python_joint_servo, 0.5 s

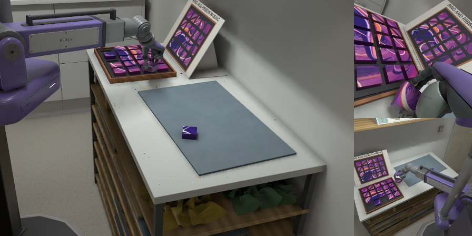R joints -58 85 69 14 -50 -24, 350 578 86, 0 0 -100, 23 97 0, 44, tips 16 16 122, 24 75 123, 7 75 123, -8 29 64, -17 31 56. Torso joints 695. Base. Camera 893 -1068 827, -21 84 -50, 96 27 5
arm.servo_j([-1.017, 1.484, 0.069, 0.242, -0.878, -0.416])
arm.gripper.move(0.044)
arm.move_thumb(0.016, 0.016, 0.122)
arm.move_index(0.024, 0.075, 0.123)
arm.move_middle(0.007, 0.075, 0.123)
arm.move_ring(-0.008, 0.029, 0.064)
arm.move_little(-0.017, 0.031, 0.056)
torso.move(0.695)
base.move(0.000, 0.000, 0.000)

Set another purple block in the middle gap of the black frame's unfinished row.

arm.servo_j([-1.375, 1.482, 0.075, -0.354, -0.916, 0.612])
arm.gripper.move(0.030)
arm.move_thumb(0.017, 0.040, 0.116)
arm.move_index(0.023, 0.064, 0.122)
arm.move_middle(0.006, 0.062, 0.119)
arm.move_ring(-0.008, 0.029, 0.062)
arm.move_little(-0.016, 0.031, 0.057)
